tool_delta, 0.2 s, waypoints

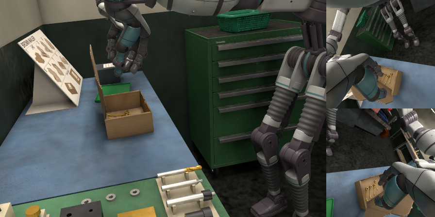R -170 197 973, -28 95 -16, 76 12 -64, 38, tips 21 29 153, 30 87 155, 6 87 155. L -112 180 739, -36 93 1, -38 -13 -91, 42, tips 21 -27 153, 30 -89 154, 6 -89 155. Base. Camera 1243, -3 38 92, 100 9 0

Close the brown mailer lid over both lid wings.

R493462492501493484500t500500500m500501500 L477503508501498513501t500500500i500500500m500500500 B500500500
